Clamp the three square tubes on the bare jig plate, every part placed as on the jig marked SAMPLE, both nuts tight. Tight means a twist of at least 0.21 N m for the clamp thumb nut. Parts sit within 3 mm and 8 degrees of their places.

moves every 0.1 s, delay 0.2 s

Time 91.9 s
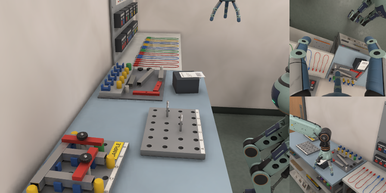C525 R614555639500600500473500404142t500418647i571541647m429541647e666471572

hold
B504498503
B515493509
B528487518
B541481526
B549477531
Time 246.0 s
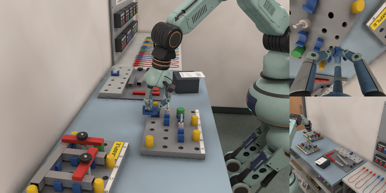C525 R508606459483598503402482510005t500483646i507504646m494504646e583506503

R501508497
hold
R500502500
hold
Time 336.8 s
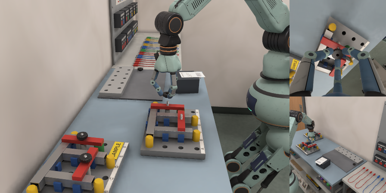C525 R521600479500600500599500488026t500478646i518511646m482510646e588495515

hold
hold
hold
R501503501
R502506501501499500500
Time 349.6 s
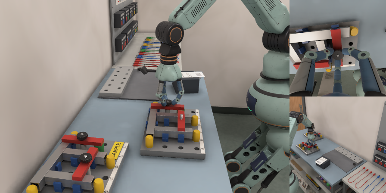C525 R522607479501600500571499570026t500479646i518511646m482510646e586497514

R500499500500500500500
Rt500507497i492496497m508494496
Rt500502499i497499499m503498499
Rt500499500i501500500m499500500
Rt500497500i503502500m497501500
Rt500496500i504502500m496502500
hold
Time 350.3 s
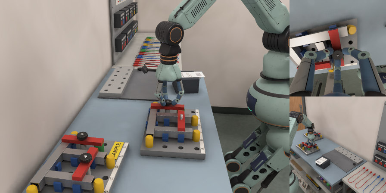C525 R522607479501600501574499567028t500478646i519511646m481511647e586497514

Rt500497500i501501500
Ri501501500
R500501500500496500500m499501499
R500501500500477500500
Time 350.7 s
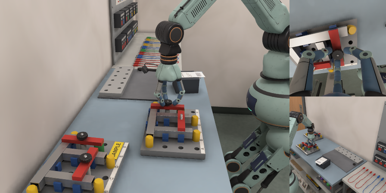C525 R522607479501600501574499567036t500474646i523513646m477513647e586497514

R500500500500456500500m499501500
R500499500499446500500i501500500
R500500500499444500500
R500500500500444500500
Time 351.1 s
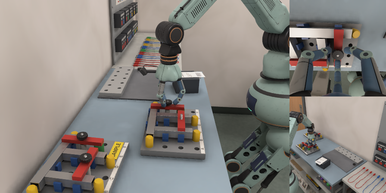C525 R522607479500600501548499588038t500473646i523514646m476513646e586497514

R500500500500444500500
R500500500499445499500
R500500500499444499500
R500500500500444500500
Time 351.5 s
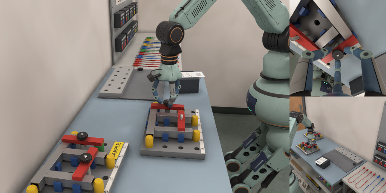C525 R522607479500600501467499594039t500473646i524514646m476514647e586497514

R500500500500444500500
R500500500500445500500
R500500500499445500500
R500500500499444499500
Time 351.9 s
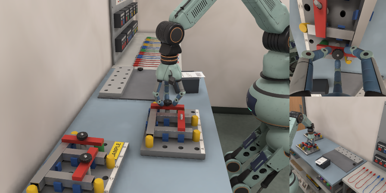C525 R522607479500600501407500538039t500473646i524514646m476514647e586497514

R500500500500445499500
R500500500500444500500
R500500500500444500500
R500500500500444500500
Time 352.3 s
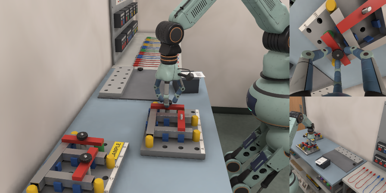C525 R522607479501600500409501458039t500473646i524514646m476514647e586497514

R500500500500443500500
R500500500500445499500
R500500500500445499500
R500500500499444500500
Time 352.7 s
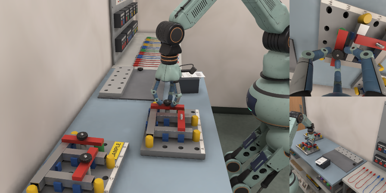C525 R522607479500600501472501404039t500473646i524514646m476514647e586497514

R500500500499445500500
R500500500500444500500
R500500500500444500500
R500500500500444500500
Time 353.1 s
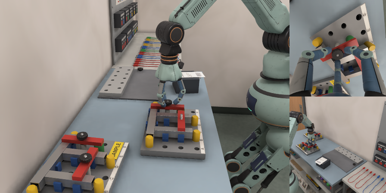C525 R522607479500600500552500414039t500473646i524514646m476514647e586497514

R500500500500445500500
R500500500500444499500
R500500500499449499500
R500500500499468500500
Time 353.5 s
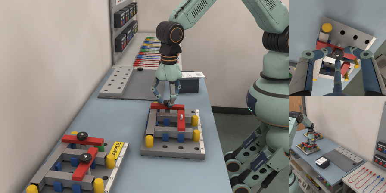C525 R522607479500600501598500482039t500473646i524514646m476514647e586497514

R500500500500488500500
R500500500
hold
Rt500504500i496498500m505498500
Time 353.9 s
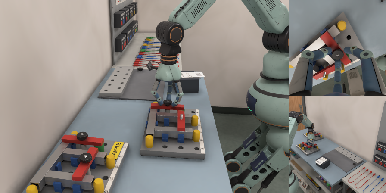C525 R522607479501600501595499531039t500473646i524514646m476514647e586497514

hold
Rt500504500m505497500
Rt500504500i496498500m505497500
Rt500504500
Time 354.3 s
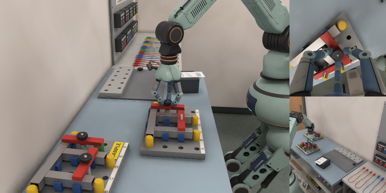C525 R522607479501600501595499531032t500476646i521512646m480512647e586497514

Rt500499500i499499500m500500499
Rt500504498i496497498m506496497
Rt500508496i490494495m512493494
R500500500500504500500t500512495i487492493m515491492
R500500500500523501500t500511496m514492493
R500500500500544501500t500509497i490495496m512493495
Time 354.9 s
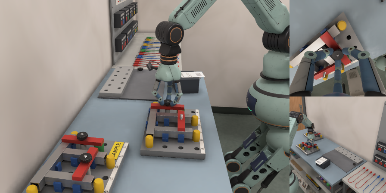C525 R522607479501600501595499531027t500478646i519511646m481511647e586497514

R500499500500553500500t500507497i491496496m509493495
R500500501500555500500t500508497i489496496m510492495
R500500501501556500500t500510496i487495495m512491494
R500499500501555500500i487494494
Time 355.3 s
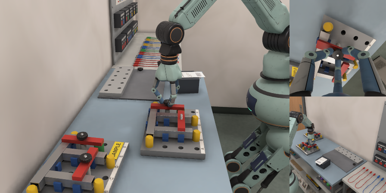C525 R522607479500600500594500467026t500479646i519510646m483511646e586497514

R500500500500556500500m513491493
R500500500500557500500
R500500500501556500500
R500500500501556500500
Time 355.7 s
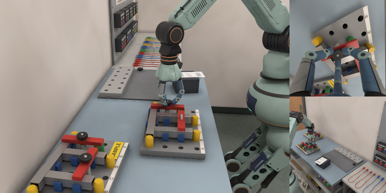C525 R522607479500600500538500408026t500479646i519510646m482511646e586497514

R500500500500555500500
R500500501500556501500
R500500500500556501500
R500500500500555500500
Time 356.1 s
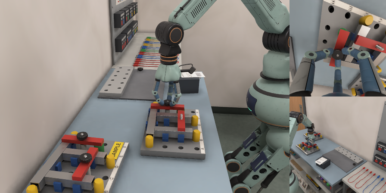C525 R522607479500600501457501410026t500479646i519510646m483511646e586497514

R500500500500555500500
R500500500501556500500
R500499500500555500500
R500500500500555500500i487495494m512490494
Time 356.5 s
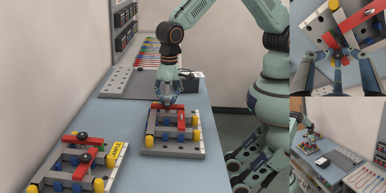C525 R522607479500600501404500471026t500479646i519510646m483511646e586497514

R500500500500556500500
R500500500501556500500
R500500500501555501500
R500500500501555501500
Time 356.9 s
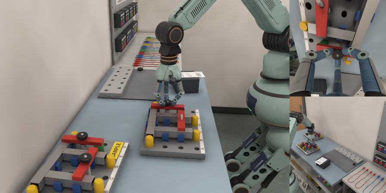C525 R522607479501600500415500553026t500479646i518510646m482510646e586497514

R500500500500556500500
R500500500500556500500
R500500500500556501500
R500500500501556501500
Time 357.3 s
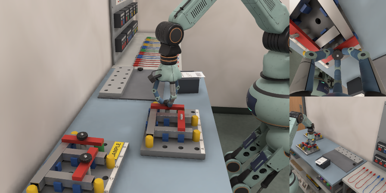C525 R522607479501600500481500598026t500479646i518510646m482510647e586497514

R500500500501555500500
R500500500500552500500
R500500500500532500500
hold
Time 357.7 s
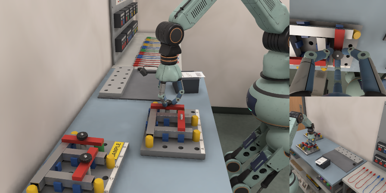C525 R522607479501600501560499580026t500479646i518510646m482510647e586497514

Rt500509496i490496496m511492495
R500500500500500500500t500507497i492497497m509493496
Rt500505498i494498498m507495497
Rt500502499i498499499m502498499
Rt500499500i501500500m499500500
Rt500497500i502501500m497501500
Rt500496500i503502500m496502500
R500500500
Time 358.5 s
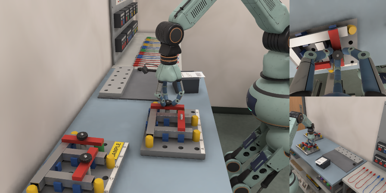C525 R522607479501600500574499567029t500478646i519511646m481511647e586497514

Rt500498500m497502500
Rt500499500i501501500
R500500500500496500500t500499500i501501500
R500500500500477500500i501501500
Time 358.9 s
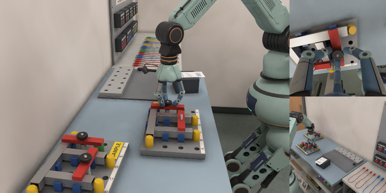C525 R522607479501600500574499567036t500474646i522513646m477513647e586497514

R500500500500456500500
R500500500500446500500
R500500500499445500500i501500500
R500500500499445500500
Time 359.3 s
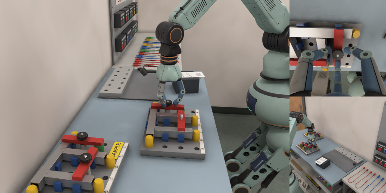C525 R522607479500600501547499588038t500473646i523514646m476513647e586497514

R500500500500445500500
R500500500500445500500
R500500500500444499500
R500500500500444499500
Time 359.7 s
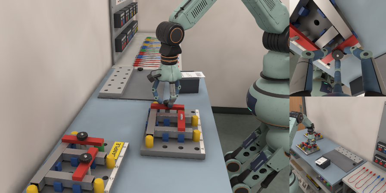C525 R522607479500600501467499594039t500473646i524514646m476513647e586497514

R499500500499444500500
R500500500499445500500
R500500500500444499500
R500500500500445499500
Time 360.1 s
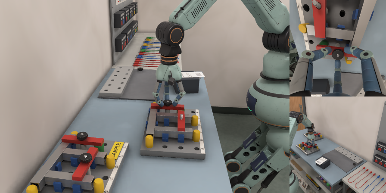C525 R522607479500600501408500539039t500473646i524514646m476513647e586497514

R500500500499444500500
R500500500499444500500
R500500500500444500500
R500500500500444500500
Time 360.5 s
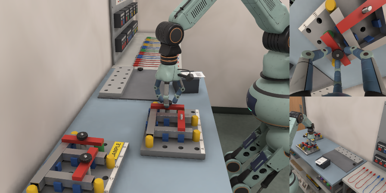C525 R522607479500600500409500458039t500473646i524514646m476514647e586497514

R500500500500444500500
R500500500500445500500
R500500500500445499500
R500500500500445499500
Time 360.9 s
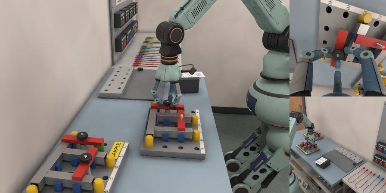C525 R522607479500600500471500404039t500473646i524514646m476513647e586497514

R500500500500445500500
R500500500499445500500
R500500500499444500500
R500500500500445500500
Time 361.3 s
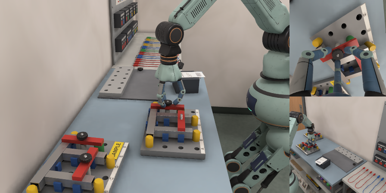C525 R522607479500600501551500414039t500473646i524514646m476513647e586497514

R500500500500445500500
R500500500500444500500
R500500500500448500500
R500500500500468500500
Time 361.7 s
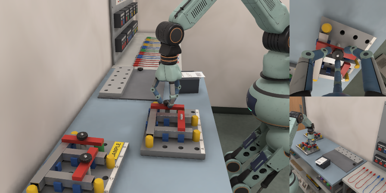C525 R522607479500600501598500480039t500473646i524514646m476514647e586497514

hold
hold
hold
Rt500504500i496498500m505497499
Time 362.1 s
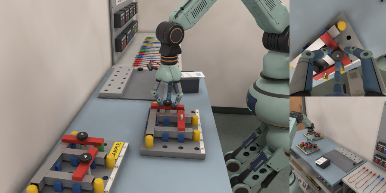C525 R522607479500600501595500530039t500473646i524514646m476513647e586497514

hold
Rt500504500m505497500
Rt500504500i496498500m504498500
Rt500504500i496498500m500501500
Rt500499500i496498500
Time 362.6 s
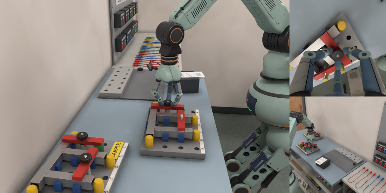C525 R522607479500600501596500529031t500477646i521512646m480511647e586497514

R500500500t500503498i496498498m506496497
Rt500507497i492495496m512493495
R500500500500512500500i493496496m511494496
R500500500500534500500t500508497i492495496m511494496
R500500500500550500500
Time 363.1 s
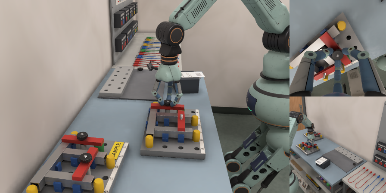C525 R522607479500600501596500527027t500478646i518511646m481511646e586497514

R500500500500555500500i490496495m510493495
R500500500500556500500t500509497i488496495m511492495
R500500500501555500500t500510496i487495494m512491494
R500499500501556500500i486494494m512490493
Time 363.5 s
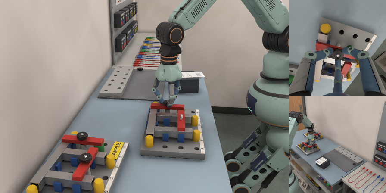C525 R522608479500600500590500457027t500479646i519510646m482511646e586497514

R500500500500556500500
R500500500500556501500
R500499500501555500500i487495494
R500500500501556500500
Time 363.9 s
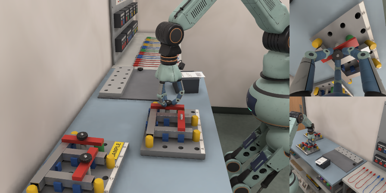C525 R522608479500600500529500404026t500479646i519510646m482511646e586497514

R500500500500556500500
R500499500500556501500
R500500500500556500500
R500500500500555500500
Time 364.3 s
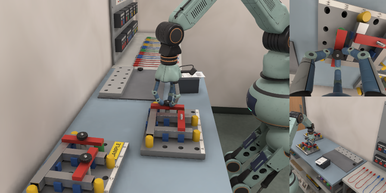C525 R522608479500600501447501415026t500479646i519510646m482511646e586497514

R500499500500555500500
R500499500501556500500
R500500500501555500500
R500500500500556501500
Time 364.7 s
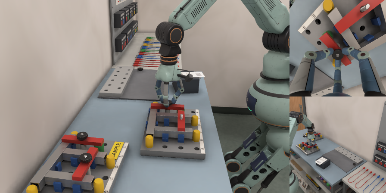C525 R522608479501600500402501481026t500479646i518510646m482510646e586497514

R500499500500555501500
R500499500500555500500
R500500500500556500500i487495494m512490494
R500500500501555500500
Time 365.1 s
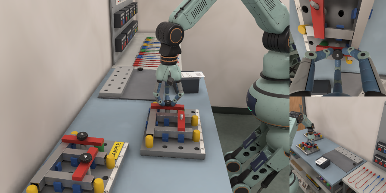C525 R522608479500600501420500560026t500479646i518510646m482510646e586497514

R500499500501556500500
R500500500501556501500
R500500500500555501500
R500500500500555501500
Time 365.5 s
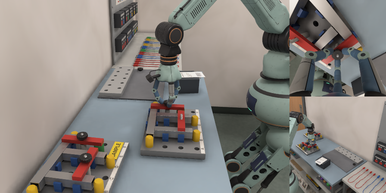C525 R522608479501600501481499598026t500479646i518511646m481510647e585498514

R500500500500556500500
R500500500501543500500
R500500500501522500500
Rt500509496i490495495m511491494
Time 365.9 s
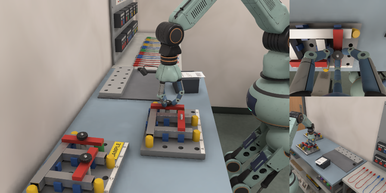C525 R522608479500600500566500575026t500479646i518511646m481510647e586497514

Rt500507497i492497496m508492495
R500499500500500500500
Rt500504498i496498498m504496498
Rt500501500i499500500m501500500
Rt500498500i502501500m498501500
R500500500t500496500i503502500m497502500
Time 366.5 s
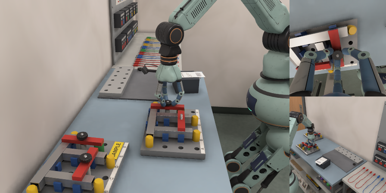C525 R522608479500600501574499568029t500478646i519511646m480511647e586498514

Rt500496500i503502500m497501500
Ri502501500m497502500
Ri502501500
Rt500499500
R500500500500488500500
R500500500499466500500
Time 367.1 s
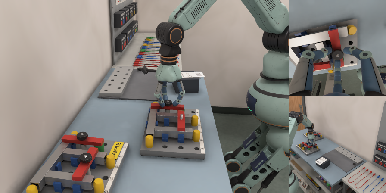C525 R522608479500600501574499568037t500474647i522513646m477513647e586498514

R500500500499450500500i501500501
R500500500500445500500
R500500500500444500500
R500500500500444499500
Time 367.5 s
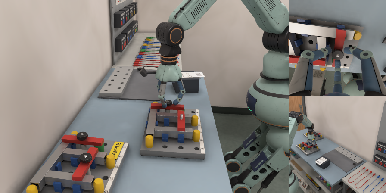C525 R522608479500600500548500588038t500473646i523513646m476513647e586497514

R500500500500445499500
R500500500499446500500
R500500500499445500500
R500500500500445500500
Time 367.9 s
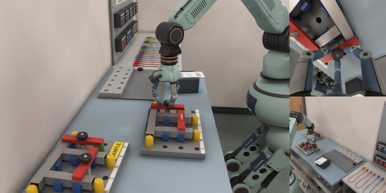C525 R522608479500600501458499591039t500473646i524514647m476514647e586498514

R500500500500445499500
R500500500500445499500
R500500500499445500500
R500500500499446500500
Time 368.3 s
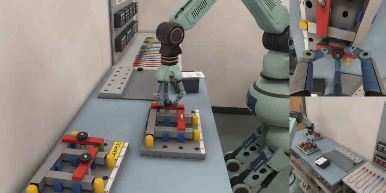C525 R522608479500600501405500531039t500473646i524514647m476514647e586497514

R500500500500445500500
R500500500500445499500
R500500500500445499500
R500500500500445500500
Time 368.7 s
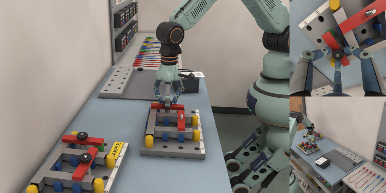C525 R522608479500600500408500460039t500473646i524514647m476514647e586497514

R500500500500446500500
R500500500500446500500
R500500500499445500500
R500500500499445499500
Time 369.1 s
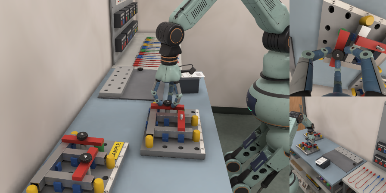C525 R522608479500600501477501403039t500473646i524514647m476514647e586497514

R500500500500457500500
R500500500500479500500
hold
hold
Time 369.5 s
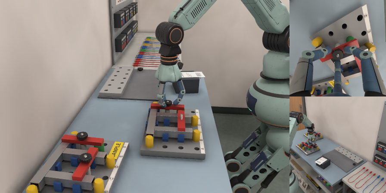C525 R522608479500600500550500413039t500473646i524514647m476514647e586497514

hold
Rt500505500i495497500m505497500
hold
Rt500505500i495497500m505497500
Rt500505500i495497500m505497500
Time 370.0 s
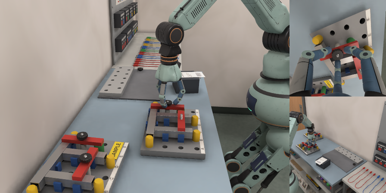C525 R522608479500600500554500416037t500474647i523513647m477513647e586497514

Rt500501500i494497500m501500500
Rt500505498i492496496m508496496
Rt500515492i481489488m520489488
Rt500519491i477487485m524486485
R499500500500512500500m523487486
